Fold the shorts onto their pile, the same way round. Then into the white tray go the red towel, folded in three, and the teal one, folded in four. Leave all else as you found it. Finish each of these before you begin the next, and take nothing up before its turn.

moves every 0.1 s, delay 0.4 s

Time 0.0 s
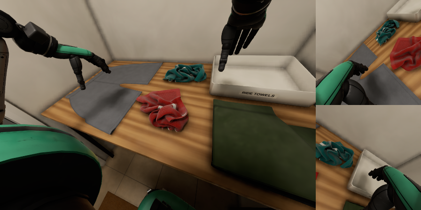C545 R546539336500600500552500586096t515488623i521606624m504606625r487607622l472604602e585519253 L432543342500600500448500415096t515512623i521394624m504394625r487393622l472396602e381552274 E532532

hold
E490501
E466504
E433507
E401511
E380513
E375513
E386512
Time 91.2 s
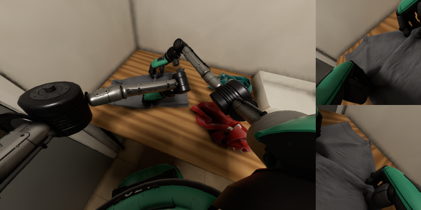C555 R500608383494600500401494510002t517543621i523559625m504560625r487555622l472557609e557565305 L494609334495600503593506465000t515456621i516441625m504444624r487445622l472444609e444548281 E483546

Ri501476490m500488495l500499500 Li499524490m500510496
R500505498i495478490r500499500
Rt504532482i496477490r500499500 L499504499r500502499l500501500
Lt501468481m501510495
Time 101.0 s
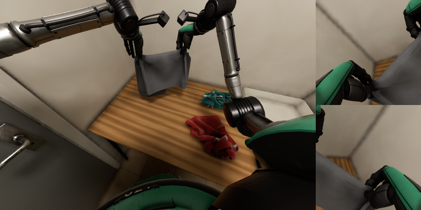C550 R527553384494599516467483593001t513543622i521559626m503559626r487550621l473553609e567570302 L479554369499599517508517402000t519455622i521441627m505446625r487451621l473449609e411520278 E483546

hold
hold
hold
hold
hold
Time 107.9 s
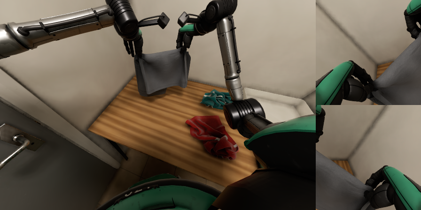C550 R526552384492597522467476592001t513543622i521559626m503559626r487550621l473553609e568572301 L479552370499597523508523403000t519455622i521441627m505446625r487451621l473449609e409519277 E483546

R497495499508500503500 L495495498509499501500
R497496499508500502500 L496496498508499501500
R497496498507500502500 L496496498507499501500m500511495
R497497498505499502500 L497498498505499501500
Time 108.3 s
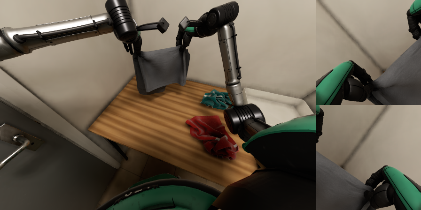C550 R525550385488593534468464588001t513543622i521559626m503559626r487550621l473553609e569575298 L477550371497593536509536407000t519455622i521441627m505446625r487451621l473449609e407519276 E483546

R498498499504499501500 L497499498504499500500m500511494
R498499499 L498500498502500500500t502467480
L498500498
hold
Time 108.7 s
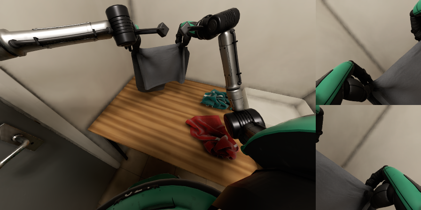C550 R524548386484588544469453583001t513543622i521559626m503559626r487550621l473552609e569578295 L476548371495588547510547412000t519455622i521441627m505446625r487451621l473449609e405518275 E483546

hold
hold
hold
hold
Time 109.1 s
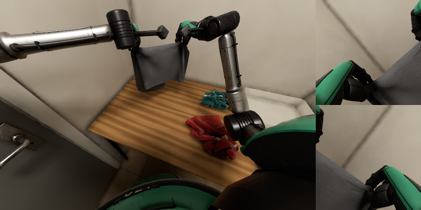C550 R524547386483587547469450581001t513543622i521559626m503559626r487550621l473552609e569579294 L476547372494587549510550414000t519455622i521441627m504447625r487451621l473449609e405519275 E483546

Re498501499
Re489505500
Re481507500
Re477508500
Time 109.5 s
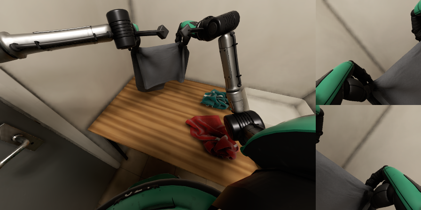C550 R524547386483587547469450581001t513543622i521559626m503559626r487550621l473552609e569579294 L476547372494587549510550414000t519455622i521441627m504447625r487451621l473449609e405519275 E483546

Re479505501
hold
hold
hold
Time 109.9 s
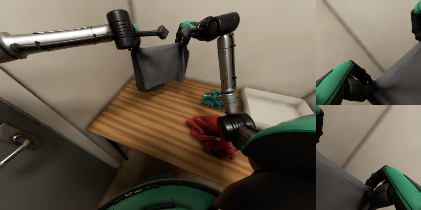C550 R524547386482587547469450581001t513543622i521559626m503559626r487550621l473552609e564582294 L476547372494587549510550414000t519455622i521441627m504447625r487451621l473449609e405519275 E483546

hold
hold
hold
hold
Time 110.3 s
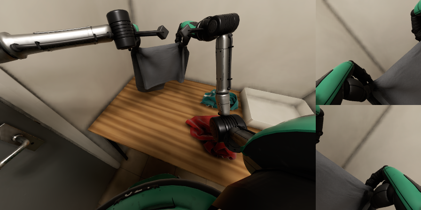C550 R524547386483587547469450581001t513543622i521559626m503559626r487550621l473552609e557583294 L476547372494587549510550414000t519455622i521441627m504447625r487451621l473449609e405519275 E483546

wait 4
B497497495
B493492486
B489486476
R504499496 B485481467
B480476458
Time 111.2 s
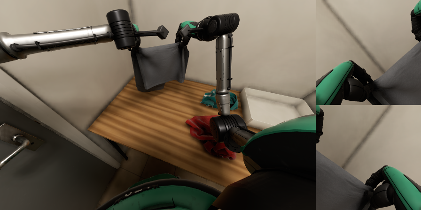C550 R524547386483587547469450581001t513543622i521559626m503559626r487550621l473552609e557583294 L476547372494587549510550414000t519455622i521441627m504447625r487451621l473449609e405519275 E483546

B476473451
B473470445
B471468440
B470466438
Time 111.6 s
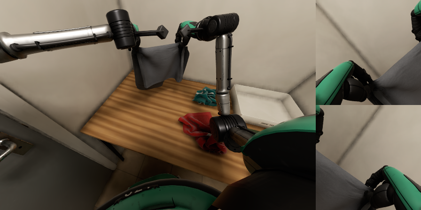C550 R524547386483587547469450581001t513543622i521559626m503559626r487550621l473552609e558583295 L476547372495587549510550414000t519455622i521441627m504447625r487451621l473449609e405519276 E483546

B469464436
B468463435
Lr500501500 B468463436
B469465438
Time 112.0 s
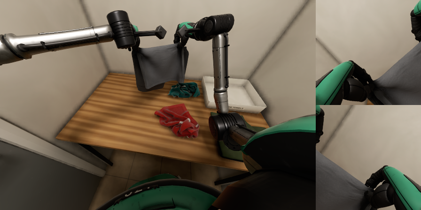C548 R522546391483586548469449580001t513543622i521559626m503559627r487551621l473552609e554582303 L474546377494586550510550414000t519455622i521441627m504447625r487451621l473449609e403520283 E483546

B471467442
B474470448
B478474454
B481478461
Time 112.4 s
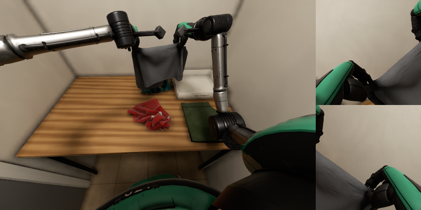C549 R522547391483587547469450581001t512543622i521559626m503560627r487551621l473552609e554582301 L474547377494587549510550414000t519455622i521441627m504447625r487451621l473449609e403520281 E483546

B485482469
B490487478
B495493488
Li498528487
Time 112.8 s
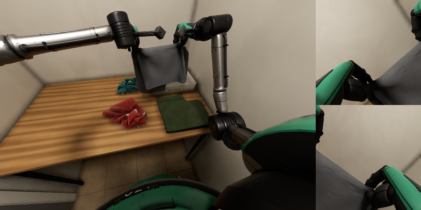C549 R522547391483586547469450581001t512544622i521559626m503560627r487551621l473552609e554582301 L474547377494587550510550414000t519455622i521441627m504447625r487452621l473449609e404520282 E483546

hold
Li498528487
hold
hold
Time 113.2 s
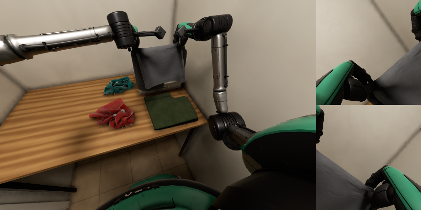C549 R522547391482586547469449581001t512544622i521559626m503560627r487551621l473552609e553582302 L474547377494587550510550414000t519454622i521441627m504447624r487452621l473449609e403520282 E483546

hold
hold
hold
R497500501 L497501500
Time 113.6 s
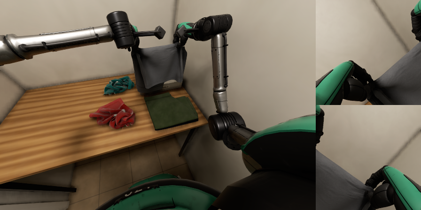C549 R522547391483587547469450581001t512544622i521559626m503560627r487551621l473552609e555582301 L474547377495587550510550414000t520454622i521441627m504449623r487452621l473449609e404520282 E483546

R498500500
hold
hold
hold
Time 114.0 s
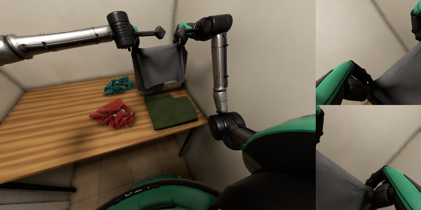C549 R522547391483586547469450581001t512544622i521559626m503560627r487551621l473552609e554582301 L474547377494587550510550414000t520454622i521441627m504449623r487452621l473449609e404520282 E483546

hold
hold
hold
hold
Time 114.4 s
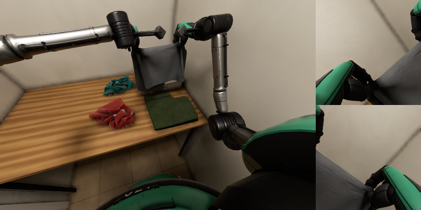C549 R522547391483586547469450581001t512543622i521559626m503560627r487551621l473552609e554582302 L474547377494587550510550414000t520454622i521441627m504449623r487452621l473449609e404520282 E483546

hold
hold
hold
hold
